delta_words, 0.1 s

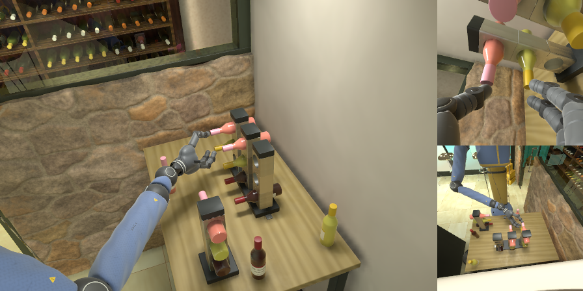R -107 809 1054, 50 17 85, 9 97 -24, 60, tips 0 -42 176, 15 41 178, -15 41 178. Base. Camera 1010, -5 61 79, 100 8 0

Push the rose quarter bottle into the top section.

R right 6 down 1 away 1 tipaway 0 open 1t500500500i500500500m500500500 B500500500
